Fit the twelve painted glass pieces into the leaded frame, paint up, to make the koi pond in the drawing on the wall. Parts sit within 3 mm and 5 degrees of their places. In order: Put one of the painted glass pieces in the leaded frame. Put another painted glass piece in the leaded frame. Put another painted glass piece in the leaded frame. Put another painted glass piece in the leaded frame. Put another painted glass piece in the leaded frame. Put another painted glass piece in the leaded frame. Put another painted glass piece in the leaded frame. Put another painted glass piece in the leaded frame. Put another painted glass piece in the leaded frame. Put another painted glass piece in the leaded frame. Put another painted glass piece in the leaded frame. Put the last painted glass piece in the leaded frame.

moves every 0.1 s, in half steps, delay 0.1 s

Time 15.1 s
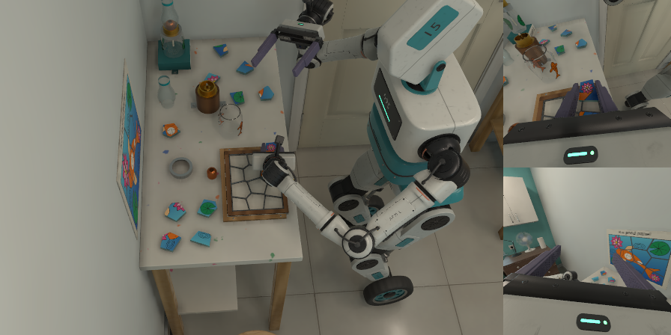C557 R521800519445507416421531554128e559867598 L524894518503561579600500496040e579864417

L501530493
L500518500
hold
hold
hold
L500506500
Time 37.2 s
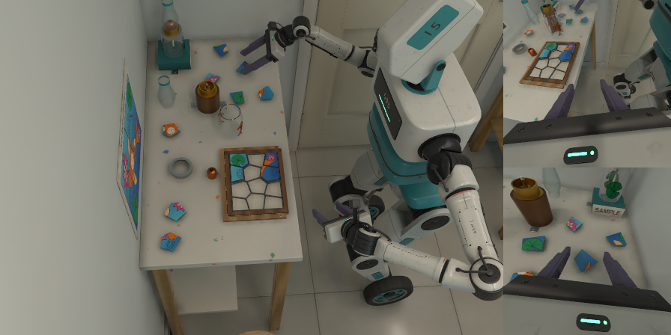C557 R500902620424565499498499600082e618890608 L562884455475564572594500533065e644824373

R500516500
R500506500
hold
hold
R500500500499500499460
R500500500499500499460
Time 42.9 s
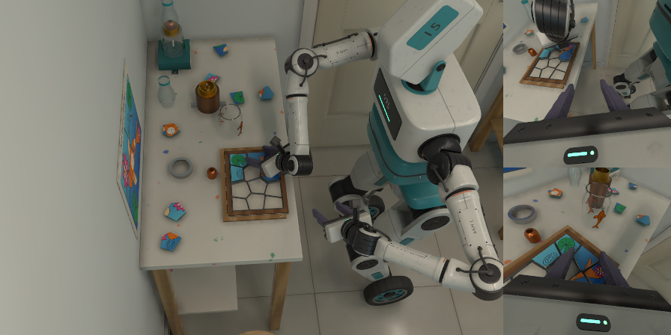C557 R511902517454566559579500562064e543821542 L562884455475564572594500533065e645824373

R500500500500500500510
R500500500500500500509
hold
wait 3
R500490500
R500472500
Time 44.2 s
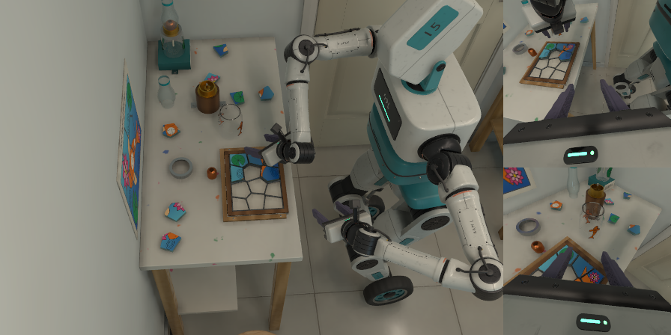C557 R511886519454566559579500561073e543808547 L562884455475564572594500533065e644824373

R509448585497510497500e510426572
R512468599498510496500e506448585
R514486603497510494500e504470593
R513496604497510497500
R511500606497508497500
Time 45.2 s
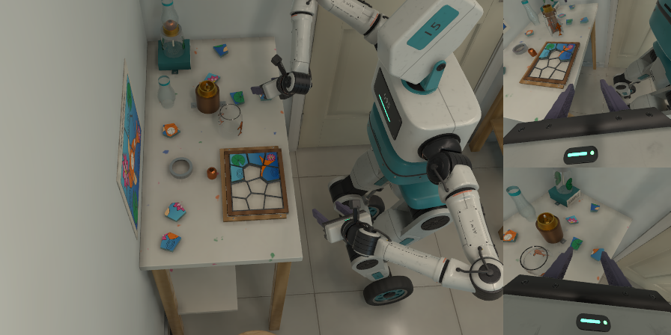C557 R518875571466573559587501549070e551790596 L562884455475564572594500533065e644824373

R509562576497510497500e515548566
R508574553497508497500e505572554
R504576531e496580534
R502564513e492562517
R500546503500500500500
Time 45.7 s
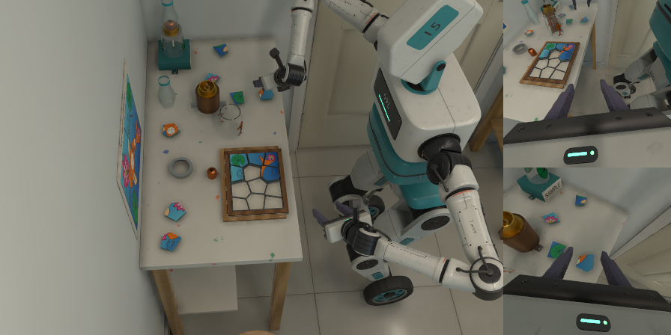C557 R520892589472575559590500543070e555805613 L562884455475564572594500533065e645824373

R499526499
R499510499
hold
hold
R501514499e499518501
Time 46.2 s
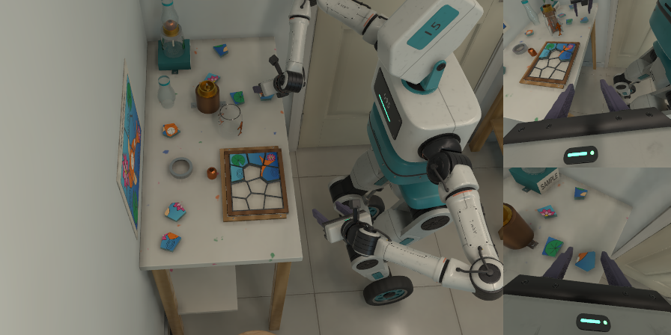C557 R520898589472575559590500543070e553810613 L562884455475564572594500533065e644824373

R503530500e497534503
R503532500e496532499
R500524500e496516496
R499514499
R500506500
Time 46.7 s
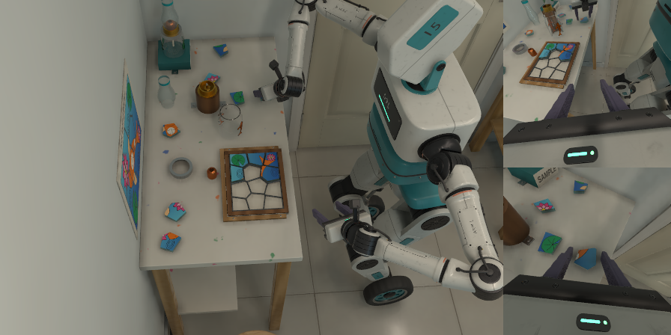C557 R521904589472575559590500543070e552816613 L562884455475564572594500533065e644824373

hold
hold
R500500500500500500460
R500500500500500500460
R500500500500500500460
hold
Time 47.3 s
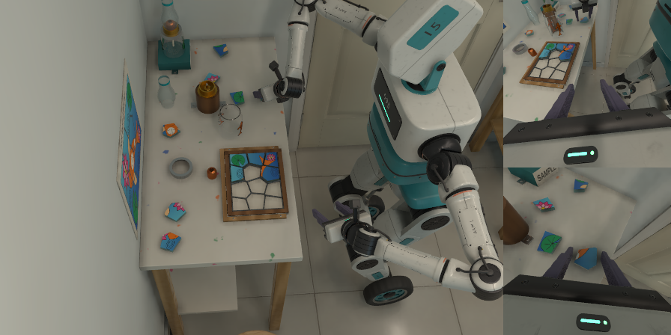C557 R521905589472575559590500543059e552816613 L562884455475564572594500533065e644824373

R500500500500500500460
R500500500500500500490
R500498500500500500490
R500482500500500500490
R499458499
R496432496500494500500
R494414495500488500500
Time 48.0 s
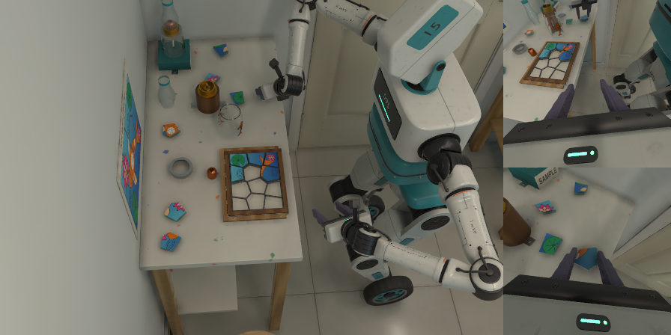C557 R520901589472576559590500543051e553814614 L562884455475564572594500533065e644824373

R488412489500478500500
R481420485501470499500e528460523
R477434481503464500500e525468517
R474448476501464501500e523476519
R472460471499464501500e522486518
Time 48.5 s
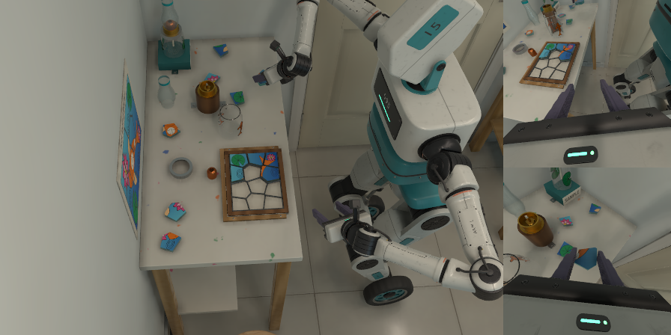C557 R516879585459576551578500563051e561805620 L562884455475564572594500533065e644824373

R469468466500464500500e516490515
R469474463500462500500e515492511
R467478459500462500500
R470484456500464500500
R473490453499464501500
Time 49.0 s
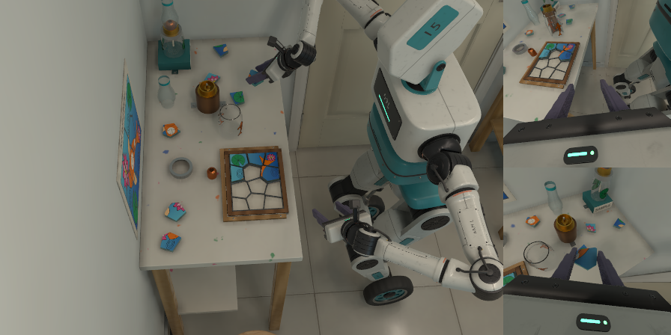C557 R508871576444576534551499586051e565802624 L562884455475564572594500533065e644824373

R474494449499464501500
R477498446500462500500
R478498441500462500500
R479500440499464501500e497496497
R482500437499464501500e494494492
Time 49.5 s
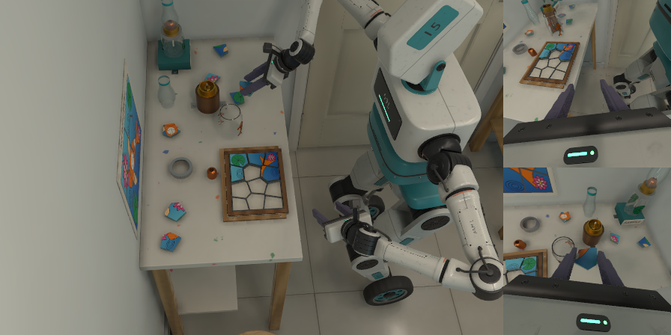C557 R501869562436576513519499598051e565802624 L562884455475564572594500533065e644824373

R485500434500462500500e493498493
R487500434499462499500e493502493
R490500434499464499500e490498488
R494500432500464500500e488498486
R496498431499462501500e490498488
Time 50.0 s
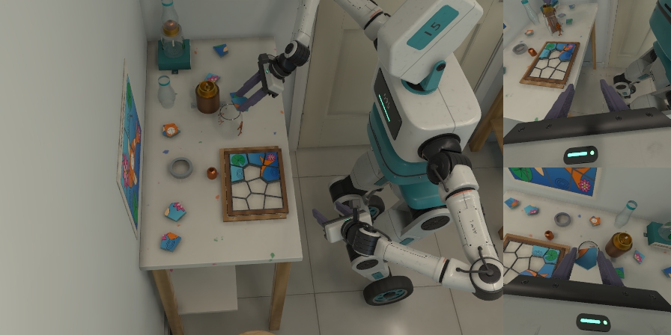C557 R497869544436576490484500599051e562801621 L562884455475564572594500533065e644824373

R499498434499462501500
R502500436500464500500
R506500437499464499500
R507498439499462499500
R510500444499462501500e492496488
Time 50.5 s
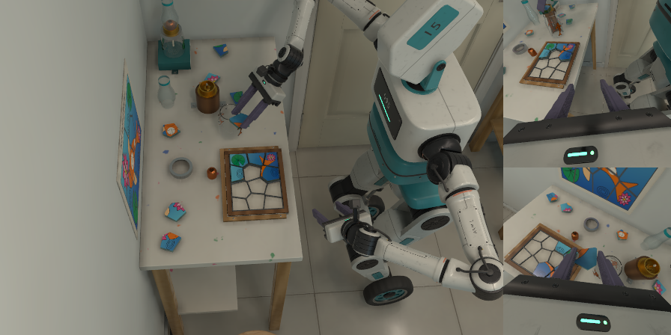C557 R497869526443576468451500587051e559801616 L562884455475564572594500533065e644824373

R512502449499464501500
R515504451500464500500
R515504454500464500500
R515508460500464500500
R517512464500462500500
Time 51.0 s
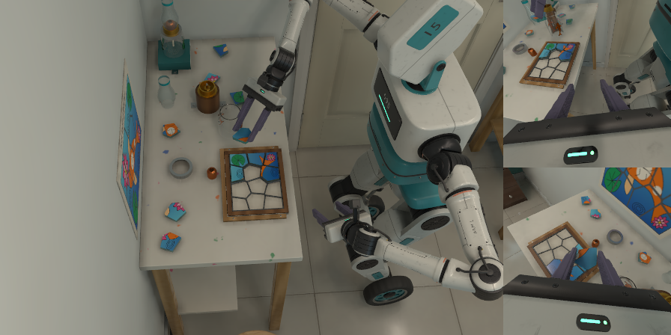C557 R500870512457576451424500565051e556801613 L562884455475564572594500533065e644824373

R516516468500462500500
R516518471500462500500
R515524475500462500500
R513526480499464501500
R512530484499464501500
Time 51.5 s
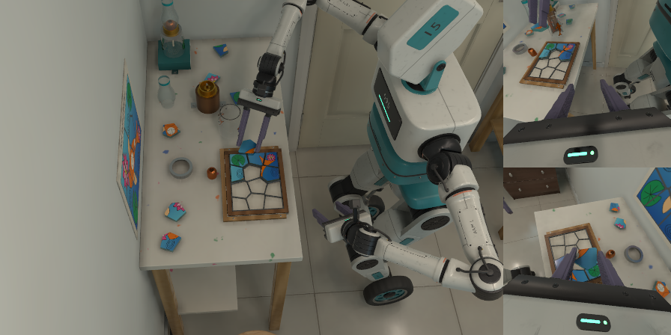C557 R504875503477576439406500535051e552807610 L562884455475564572594500533065e644824373

R512536487500462500500
R512546490500462500500
R511556491499466501500
R507566495499474501500
R506570497500484500500
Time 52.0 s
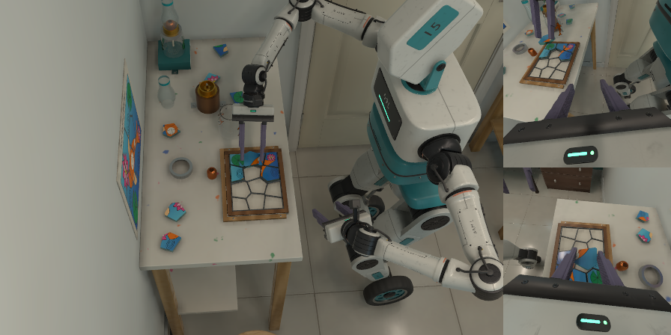C557 R507886499499575434400500502051e548821606 L562884455475564572594500533065e644824373

R501556499
R500538500e495510490
R500518500e498504496
R499504501e500502500
Re499496499
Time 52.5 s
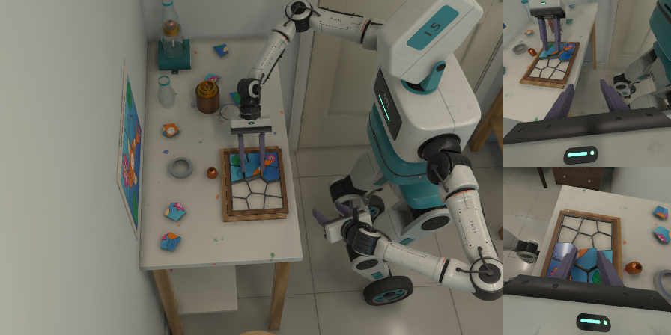C557 R508899499504575434400500494051e546828603 L562884455475564572594500533065e644824373

hold
hold
R501504499500498500500
R500508497
R499510499
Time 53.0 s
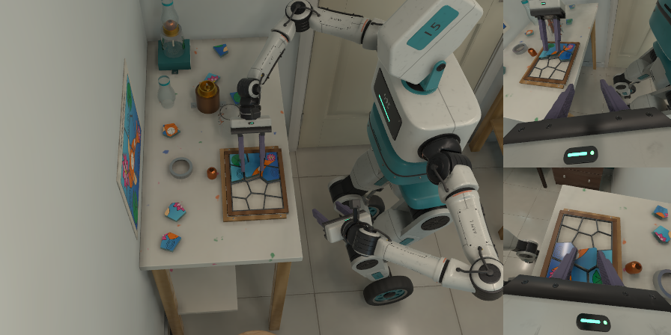C557 R508899499504576435400500494051e546828602 L562884455475564572594500533065e645824373

R500506500
R500504500
R500504500
hold
hold
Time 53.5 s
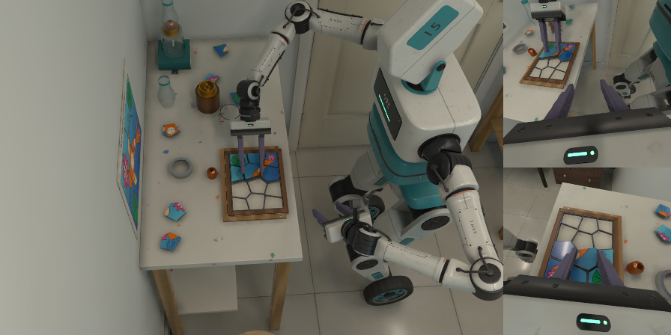C557 R508901499504576435400500494051e546829602 L562884455475564572594500533065e645824373

hold
R500500500500498500510
R500500500500498500509
R501500499500500500500
hold
R500490500
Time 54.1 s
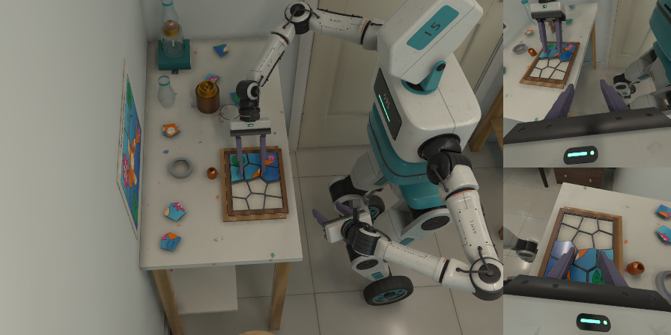C557 R508901499505575435400500493060e546829602 L562884455475564572594500533065e645824373

R499470501
R499444504500504500500
R499420507500512500500
R496410516500520500524
R495416523497530500500
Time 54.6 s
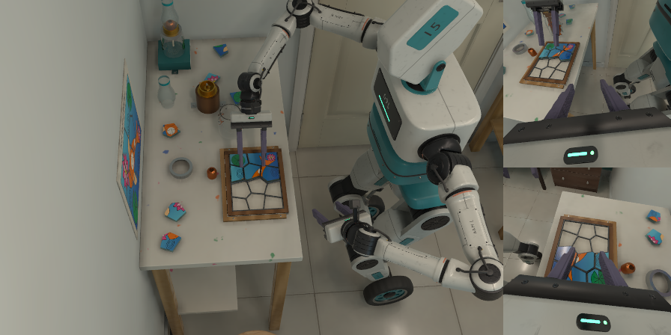C557 R507890500502575434400500497060e547823605 L562884455475564572594500533065e644824373

R493432531497536500500
R493446537499536499500
R490458543499536499500
R489470547500538500500e537462540
R489480553500538500500e537468537
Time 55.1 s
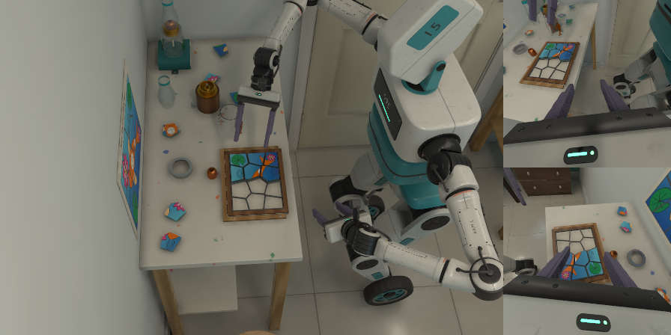C557 R506872509480574436404500529084e556810616 L562884455475564572594500533065e644824373

R488486557497538500500e538482538
R488494563497538500500e540492539
R489498566500536500500
R487500567500536500500
R487500570500538500500
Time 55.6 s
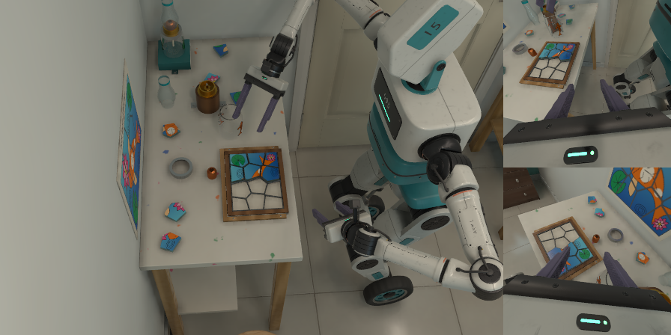C557 R503869525459573446420500561084e566806626 L562884455475564572594500533065e644824373

R487500573499538501500
R487500573499538501500
R487502573500538500500
R486500571500538500500e526506519
R486500571500538500500
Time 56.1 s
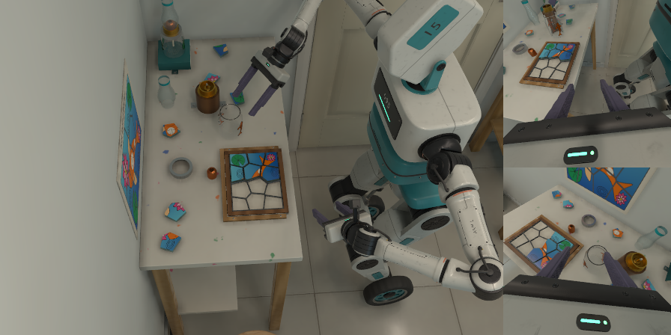C557 R499869545441572463447500585084e576810634 L562884455475564572594500533065e644824373

R487500570501538501500
R489502568500538503500
R489500566500538503500
R490500561501538501500
R491500557500538500500
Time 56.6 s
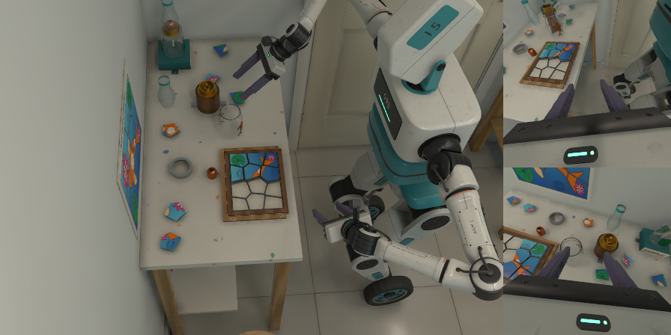C557 R496869564431571486480500598084e581813638 L562884455475564572594500533065e644824373

R492500553500538500500e490490493
R496500548501538501500e486486492
R497512541503538503500
R499532537501538501500
R497560530501532501500
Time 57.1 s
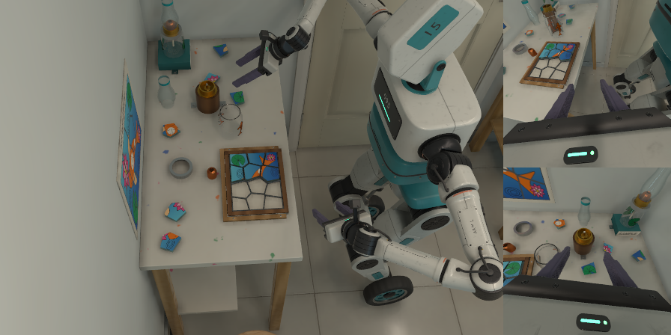C557 R495870578430570511516500599084e577811635 L562884455475564572594500533065e644824373

R498586523501526501500
R501596514500518500500e462520476
R500590506e469520477
R501570501500502500500e478522482
R503550500e487518491
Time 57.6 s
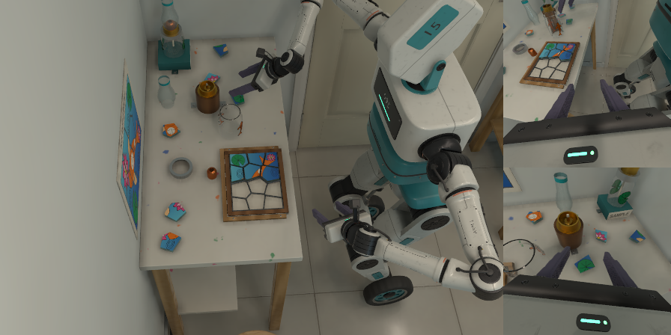C557 R494891583433570526536500593084e567815629 L562884455475564572594500533065e644824373

R500528500e491510492
R500512500
hold
hold
hold
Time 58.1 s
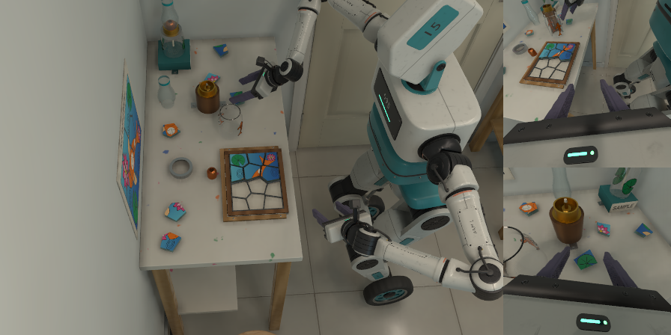C557 R495899583433570526537500593084e565818627 L562884455475564572594500533065e644824373

R501514499
R501528499
R500530500
R500522500
R501514501
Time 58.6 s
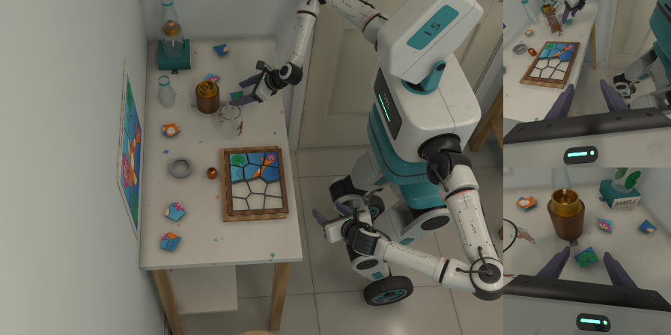C557 R495904583433570526537500593084e564820626 L562884455475564572594500533065e644824373

R500506500
R500502500
hold
R500500500500500500460
R500500500500500500460
R500500500500500500460
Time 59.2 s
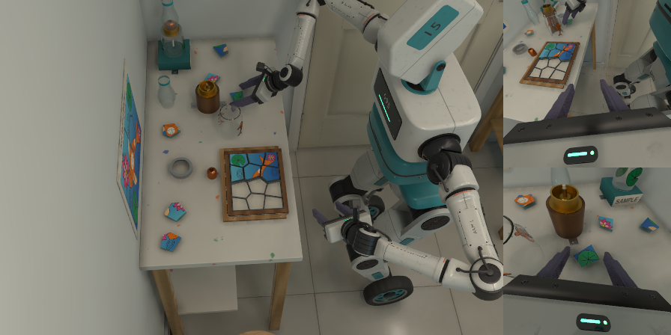C557 R495905583433570526536500593084e563821626 L562884455475564572594500533065e644824373

R500500500500500500460
R500500500500500500490
R500500500500500500490
R500496500500500500490
R500478500
R500454500
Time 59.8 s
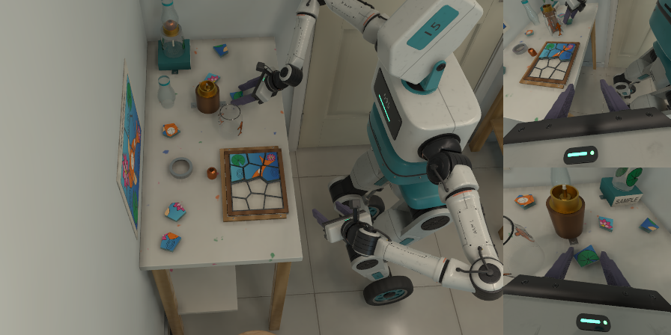C557 R495904583433570526536500593066e563821626 L562884455475564572594500533065e644824373

R500428500e519472515
R500410497500498500500e523462516
R500398492500496500500e526462519
R501396484500492500500e525468515
R500408470501484501500e519472509
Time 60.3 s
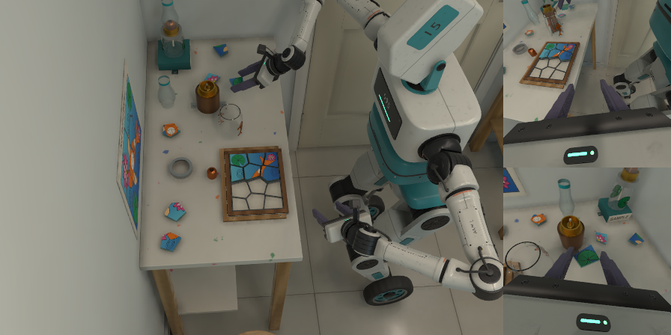C557 R495882582433570524534500594066e569813630 L562884455475564572594500533065e644824373

R499428450501474501500
R501458422500468500500
R503486402500464500500
R508500391500464500500e462482462
R515500386499468501500e457478455
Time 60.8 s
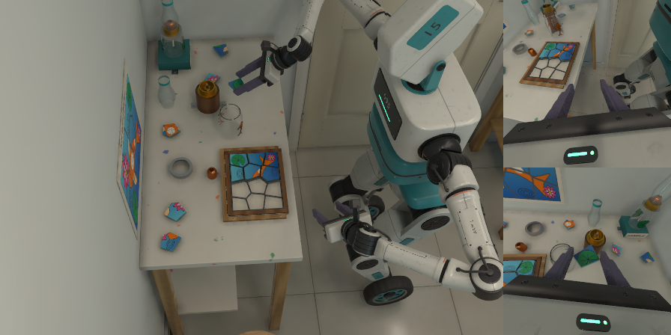C557 R495869562428570506507499600066e569808629 L562884455475564572594500533065e644824373

R518500386499470501500e456482451
R522500387499472499500e455484445
R524500389499472499500e458486445
R527500389500472500500e459488441
R530502391500472500500e462490438
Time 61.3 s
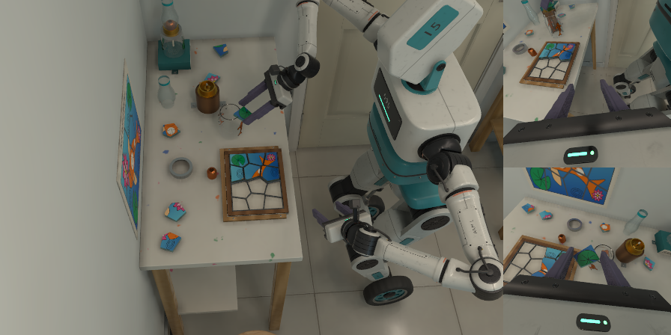C557 R501869531430570486480500598066e557802615 L562884455475564572594500533065e644824373

R534504392500474500500e463492434
R537508392497474500500e468496432
R537512392497472500500e472500430
R540516395500470500500
R541522396500470500500
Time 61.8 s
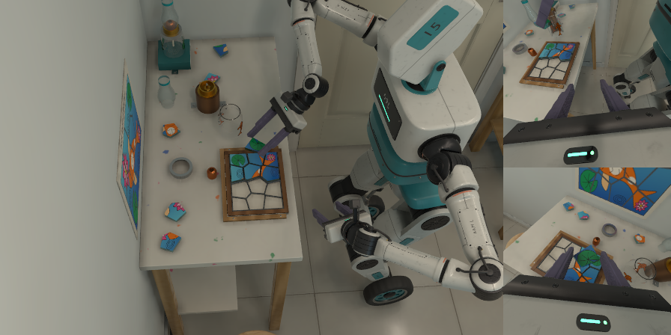C557 R510871501435570468456500590066e547801596 L562884455475564572594500533065e644824373

R543534401499468499500e479522437
R541544405497466500500e482526443
R538558418499464501500
R533570435500464500500
R522578458500474500500
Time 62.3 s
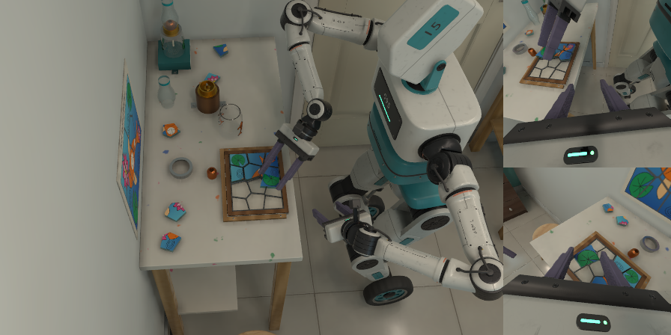C557 R521883476448570450430500572066e541807579 L562884455475564572594500533065e644824373

R511574480500484500500e494554486
R505560494e497540492
R500538500e498528496
R499520501e499514501
Re500504500
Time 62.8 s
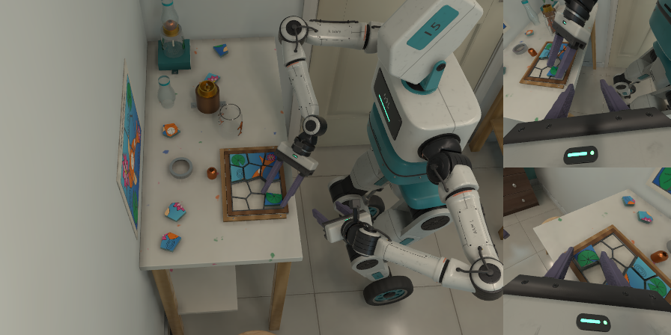C557 R523899471454570445423500564066e539820575 L562884455475564572594500533065e645824373

R501500501
hold
hold
R500506500
R501510501
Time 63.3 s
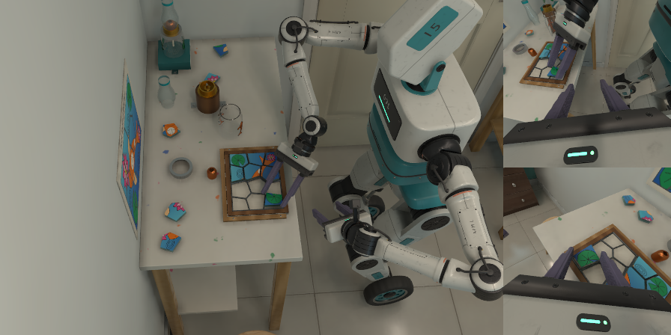C557 R523899472454570445423500564066e539820575 L562884455475564572594500533065e645824373

R501510501
R500508500
R500508500
R500508500
R500506500
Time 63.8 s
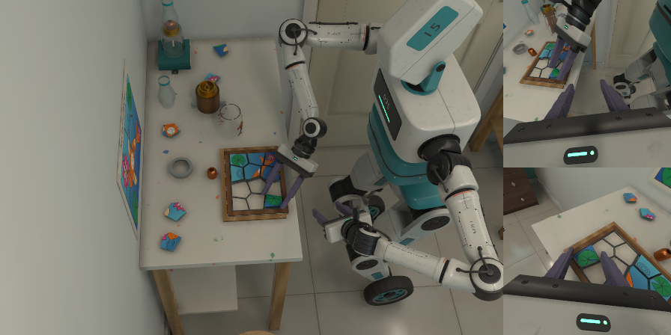C557 R523902472454570445423500564066e539822575 L562884455475564572594500533065e645824373

hold
hold
hold
R500500500499500501510
R500500500499500501509
hold
